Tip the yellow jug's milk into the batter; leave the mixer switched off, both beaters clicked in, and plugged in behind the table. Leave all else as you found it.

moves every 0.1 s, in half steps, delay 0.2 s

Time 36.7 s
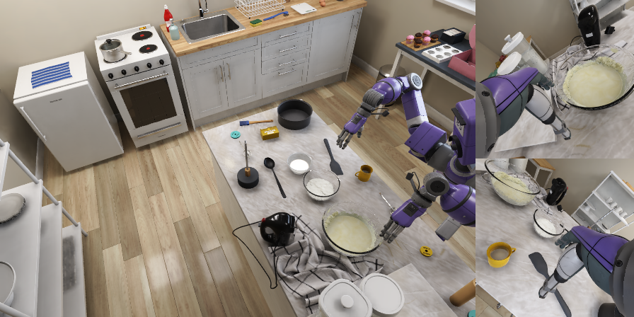C547 R620761510500600500418500443096t515488623i521606624m504606625r487607622e698726567 L628758391500600500582500557096t515512623i521394624m504394625r487393622e707736364

hold
R500496500 L500496500
R500488500e494502507 L500488500e494504500
R501478502e490498513 L503476501e490504502
R501468502e489486515 L501466502e491494504
R502460499e490476513 L501458502e492482507
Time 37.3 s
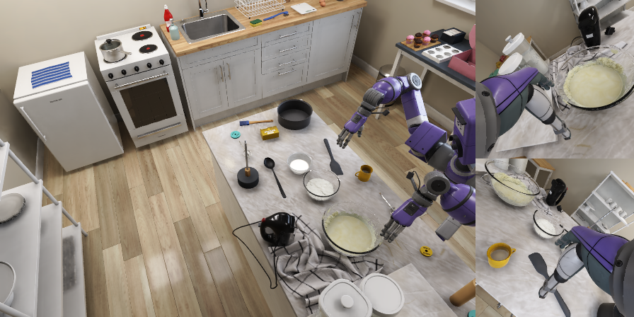C547 R620759510500600500418500443096t515488623i521606624m504606625r487607622e697726569 L628756391500600500582500557096t515512623i521394624m504394625r487393622e706736365

R502450499e487472510 L500450500e493476509
R500448500500500500500e489470509 L500450500498500501500e494474511
R498450501e490468506 L500450500e496470510
R500460500e493470505 L500460500e497472508
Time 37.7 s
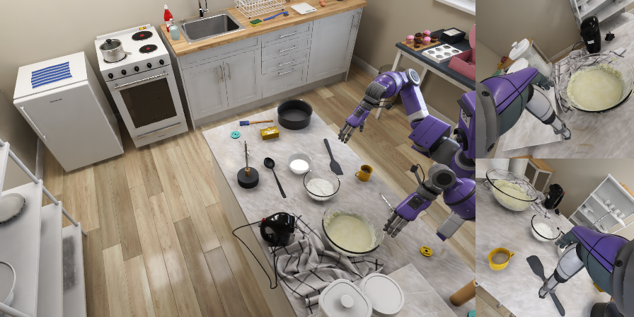C547 R620749510500600500418500443096t515488623i521606624m504606625r487607622e694720571 L628745391500600500582501557096t515512623i521394624m504394625r487393622e704731367

R500464500e494472507 L500464500e499474507
R500462500e494470507 L500462500e499472507
R500456500e493466505 L500454500e499466507
R500460500e493468505 L500460500e499470507
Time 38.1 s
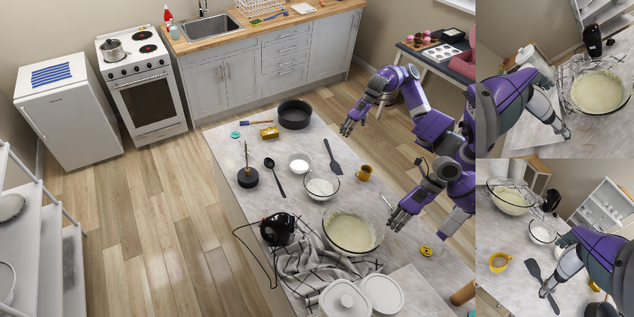C547 R620740510500600500418500443096t515488623i521606624m504606625r487607622e692714572 L628736391499600499582501557096t515512623i521394624m504394625r487393622e704725369

R500460500e495468504 L500460500e499470507
R500462500e495470504 L500464500e499470507
R500462500e495470504 L500462500e499470507
R500464500499500503500e495470504 L500462500e499470507
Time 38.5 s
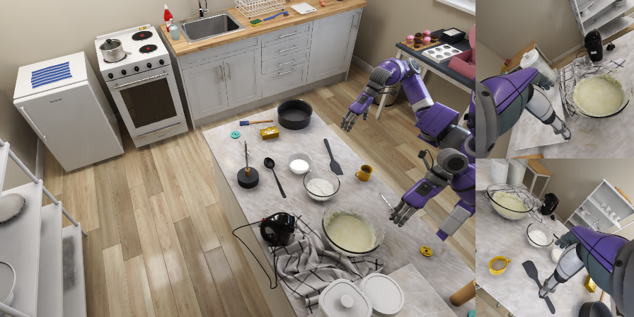C547 R620731510500600500418500443096t515488623i521606624m504606625r487607622e691707573 L628728391500600499582501557096t515512623i521394624m504394625r487393622e703718370

R500460500e496468506 L500458500e499466507
R500458500e493464505 L500456500e501464508
R500454500e491462504 L500456500e499464509
R500454500e491462504 L500456500e500464511
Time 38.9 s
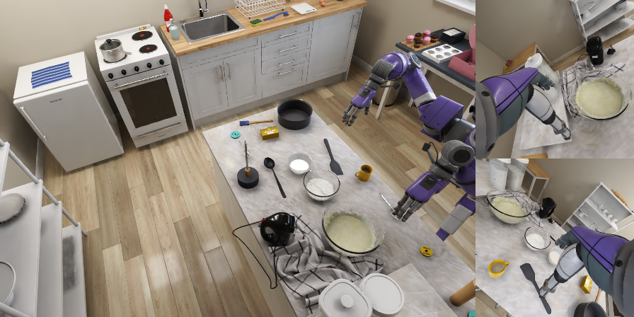C547 R620723510499600499418499443096t515488623i521606624m504606625r487607622e690700574 L628719391499600499582501557096t515512623i521394624m504394625r487393622e703711372

R500454500e491462504 L500454500e502462510
R500458500e491462504 L500458500e502464510
R500460500e491464504 L500462500e500468511
R499462498e490466506 L498464501e501472513
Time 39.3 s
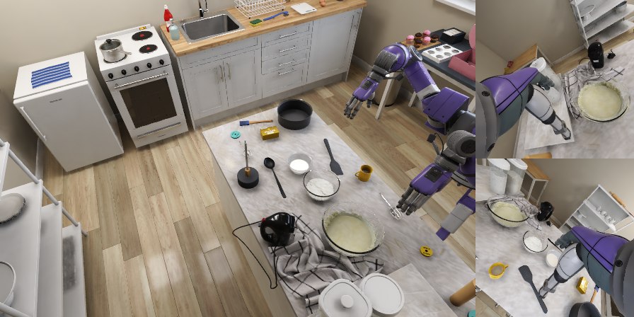C547 R620713510499600499418499443096t515488623i521606624m504606625r487607622e688692575 L628709391499600499582501557096t515512623i521394624m504394625r487393622e703703374

R499470498e490464506 L497470499e503474512
R497482499501500497500e491472506 L497484499e502486510
R497492499e492486501 L497496499502500499500e499500507
R497502499 L499506498e495510504
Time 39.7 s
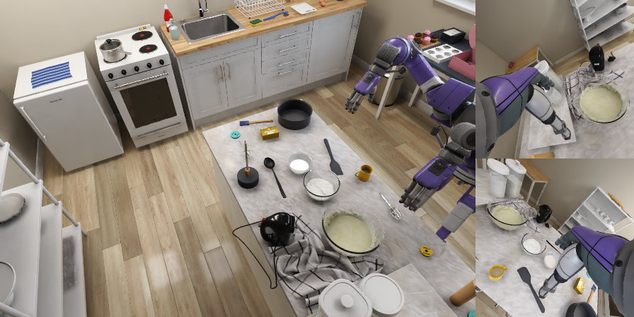C547 R620707510499600500418499443096t515488623i521606624m504606625r487607622e686685576 L628703391499600499582501557096t515512623i521394624m504394625r487393622e704698377

R500500500
L501494502
hold
Lm500501500r500501500
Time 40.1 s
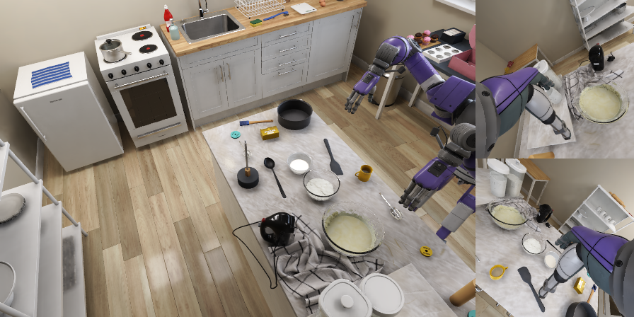C547 R619707509500600500418500443096t515488623i521606624m504606625r487607622e686685576 L627704391500600500582500557096t515512623i521394624m504394625r487393622e703699378

R501526491496490491500t500505501i500495501m500495500r500495500 L515520505498500501500t500494501i500506501m500506500r500506500e514508481
R504572477489472479500 L538558513496500500500t500489501i500511501m500512500r500512500e538520454
R503606466483462470500i500495501m500495500r500495500 L552586517494500500500t500488501i500512501m500512500r500512500e550522443
R502612462483460468500t500503500m500499500r500496500 L556592520495502498500t500487500i500512500m500512500r500512500e552512448
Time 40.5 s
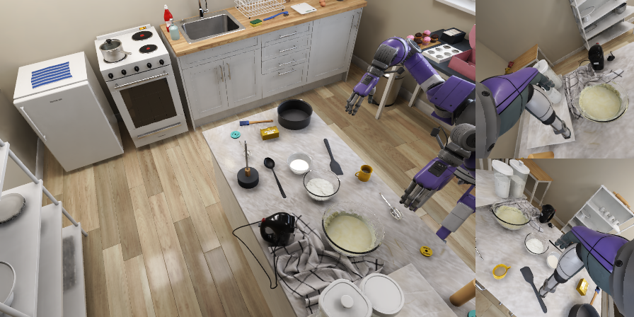C547 R620714507508600497423504436095t515492624i521601625m504603625r488603622e683688576 L631709392499600498582501557091t515506624i521401625m504400625r488399622e706701373

R504612462483460468500t500511502i500494501m500497500 L558592520495502498500t500488500i500511500m500512500r500512500e547516457
R504616462483458468500t500502500i500498500 L558594520t500489500i500511500m500511500r500511500e538534467
R505614464483460468500t500508501i500496500m500497500 L556592520496500500500t500486500m500504500r500506500e531542475
R504612462483460468500t500516501i500492501m500495500 L556590520496500500500t500499500i500501500m500501500r500501500e530526479
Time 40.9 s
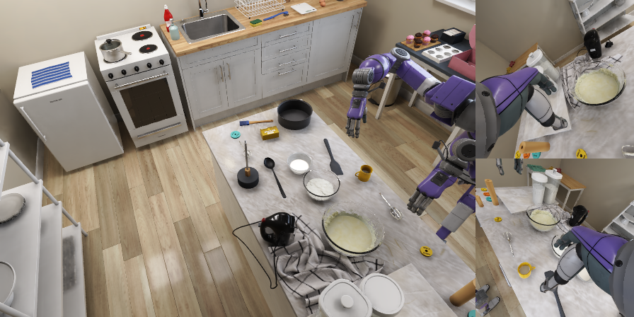C547 R622738499533594490448510415084t515499625i521596626m504599625r488599622e672698573 L643730396500600494583503556061t515491624i521415626m504415625r488415622e717706364

R504618462485458467500t500497500i500501500m500499500 L558594520495500498500t500493500i500505500m500503500r500501500e528528480
R503614460483458468500t500492499 L558590520495502498500t500503500i500501500m500502500e523536486
R503614460483460468500i500506499 L555592519495502498500m500502500e519546492
R505614459483460470500 L556594520495500498500i500498500e517550495
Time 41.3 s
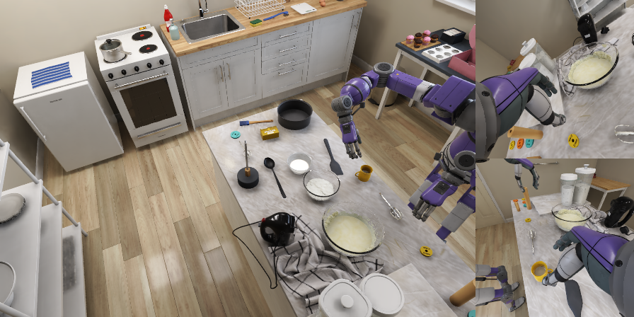C547 R624762491557582493478507403081t515500626i521595626m504597625r488599622e656714563 L655749400500599490583506555050t515484625i521421626m504418625r488417622e722714360

R507586469488470477500 L558594520495500498500e516550498
R503540486 L558592520495502498500e515552500
R501508497 L558592520494502500500e515554505
R500498500501500502500 L557592522494500500500e514556507
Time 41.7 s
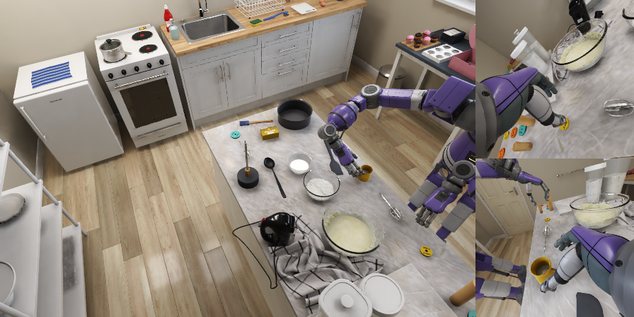C547 R625779485571570499499500400087t515496625i521598626m504598625r488599622e647729549 L667769404501599486584507555054t515488624i521419626m504419625r488418622e726724359

L541568516496500500500
L518532508
hold
L500498500
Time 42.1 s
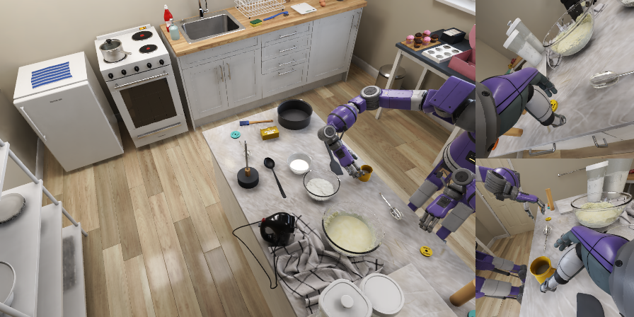C547 R625779485571570500499500400087t515496625i521598626m504598625r488599622e647729549 L676783407500598483584509554054t515488624i521419626m504419625r488418622e728733360

hold
hold
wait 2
L499500498
hold
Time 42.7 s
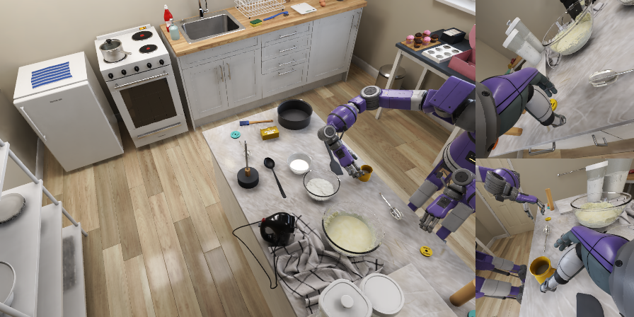C547 R625779485571571500499500400087t515496625i521598626m504598625r488599622e647729549 L676783407501599483584509554054t515488624i521419626m504419625r488418622e728733360

hold
R503504501m500499500
R515524500t500504500i500496500m500495500r500495500
R530548499
R540556499t500504500i500496500r500495500
R540548499t500504500
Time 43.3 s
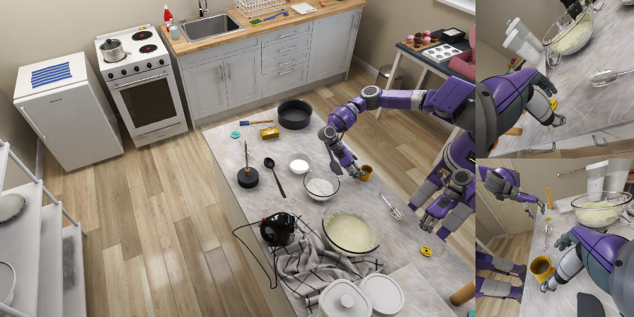C547 R627783485571571500499500400082t515498625i521596626m504595625r488596622e648730550 L676783407501598483584509554054t515488624i521419626m504419625r488418622e728733360

R537532500t500515501i500492501m500495500
R530520501t500502500i500499500m500499500
R518510501t500497499m500501500
Rt500493499
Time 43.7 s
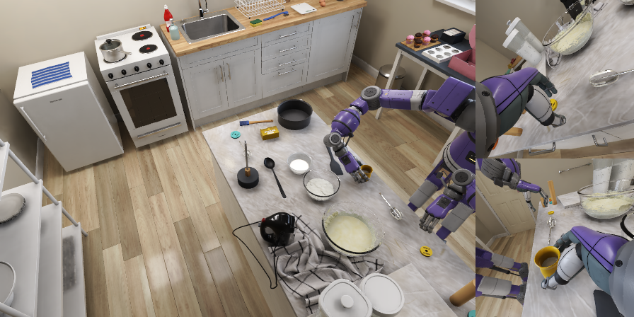C547 R635791485571571500499500400068t515507625i521590626m504590625r488593622e650731553 L676783407501598483584509554054t515488624i521419626m504419625r488418622e728733360

Rm500501500
hold
Rt500503500i500499500m500497500r500497500
Rt500505500i500496500m500495500r500495500
Rt500505500m500495500r500495500
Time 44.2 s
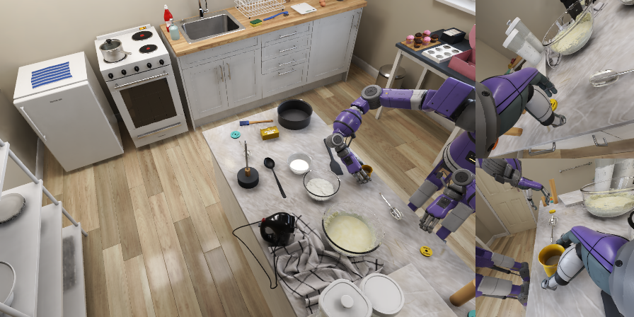C547 R637792485571571500499500400075t515502624i521592626m504592625r488592622e651731553 L676783407501598483584509554054t515488624i521419626m504419625r488418622e728733360

Rt500505500i500496500m500495500r500495500
Rt500505500i500496500m500495500r500495500
Rt500505500i500496500m500495500r500495500
Rt500504500i500496500m500495500r500495500
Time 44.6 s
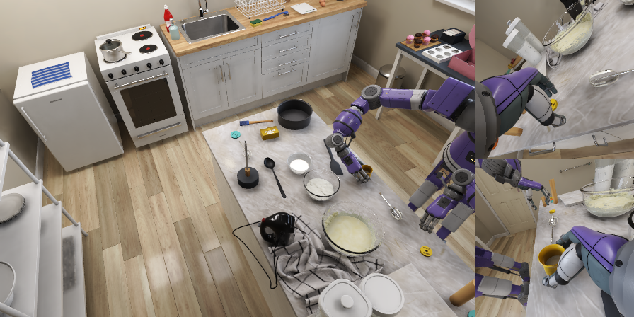C547 R637792485571571500499500400063t515508624i521587626m504585625r488586622e651731553 L676783407501598483584509554054t515488624i521419626m504419625r488418622e728733360

Rt500504500i500496500m500495500r500495500
Rt500504500i500496500m500495500r500495500
Rt500504500i500495500m500498500r500495500
Rt500504500i500495500m500501500r500495500
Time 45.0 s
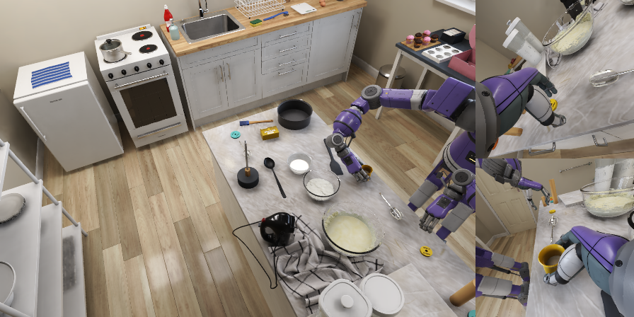C547 R637792485571571500499500400052t515513624i521582626m504580625r488580622e651731553 L676783407501598483584509554054t515488624i521419626m504419625r488418622e728733360

Rt500499500i500495500r500495500
Ri500495500r500495500
Rt500503500i500498500m500498500r500498500
Rt500513498i500495499m500496499r499500500
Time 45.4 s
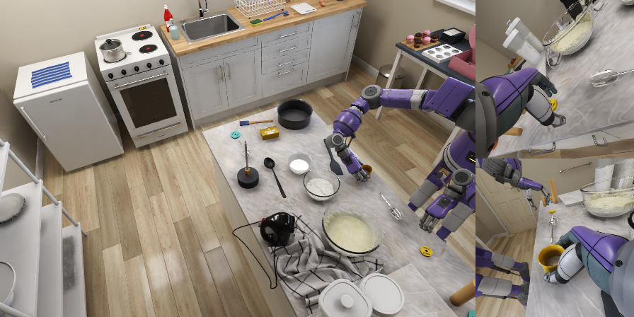C547 R637792485571571500499500400050t515513624i521577626m504581625r488574622e651731553 L676783407501598483584509554054t515488624i521419626m504419625r488418622e728733360

Rt501522497i500492499m500494499r500499500
Rt501522496i500490498m500495499r500497499
Rt501521496i500488498m500493499
hold
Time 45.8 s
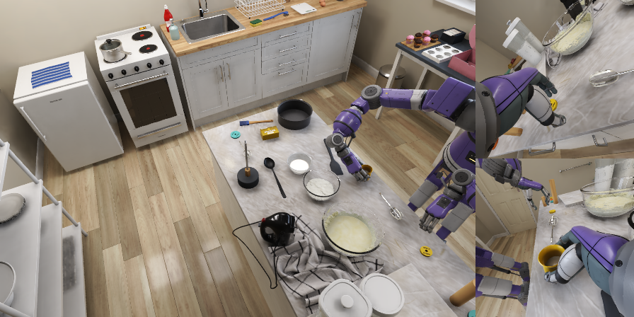C547 R637792485571571500499500400046t516517624i521577626m504579625r487574622e651731553 L676783407501598483584509554054t515488624i521419626m504419625r488418622e728733360

hold
R499484498498498501500t500521496i499488498
R499466498
R499446498
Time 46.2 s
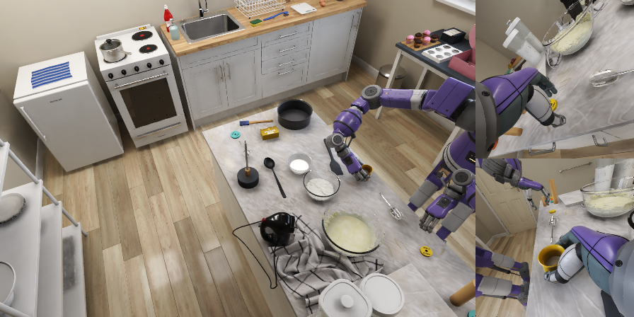C547 R637791485571571500500500400045t516517624i521576625m504578625r487574621e651731553 L676783407501598483584509554054t515488624i521419626m504419625r488418622e728733360

R498434496
R494424490500504500500
R489418483500506500500
R481418475500510500500
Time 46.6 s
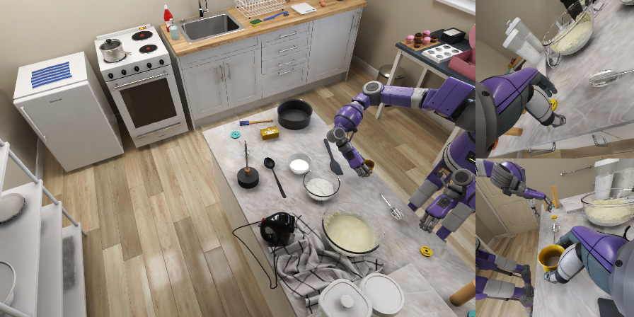C547 R636778483570571499499500400045t516517624i521576625m504578625r487573621e651725556 L676783407501598483584509554054t515488624i521419626m504419625r488418622e728733360

R476420469500512500500
R474428463499512498500
R472436457499512498500
R468450453500516500500
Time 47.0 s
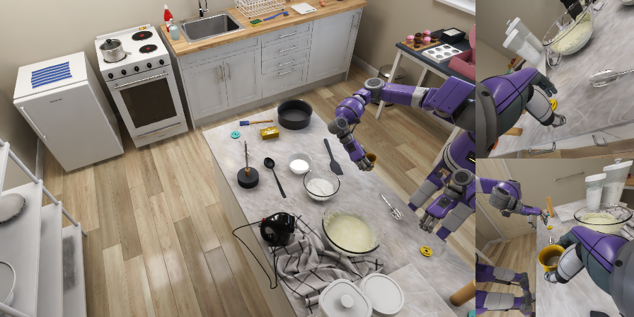C547 R632762477570571494491500400045t516517624i521576625m504578625r487573621e650722555 L676783407501598483584509554054t515488624i521419626m504419625r488418622e728733360

R462464449500520500500e481500475
R460476443500522500500
R455486436500524500500
R453494433500526500500
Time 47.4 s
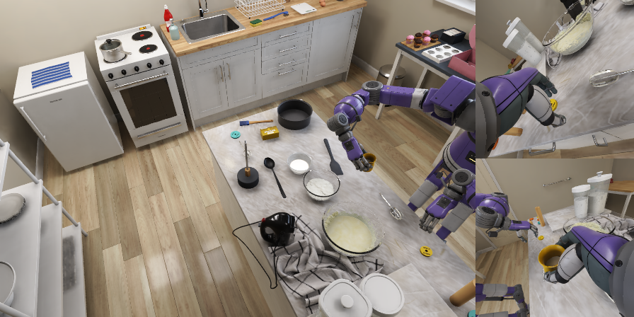C547 R624753466569571485478500402045t516517624i521576625m504578625r487573621e646723549 L676783407501598483584509554054t515488624i521419626m504419625r488418622e728733360

R452498431498526501500
R452500431498526501500
R452500429500528500500t499521496
R452500429500528500500e480502456
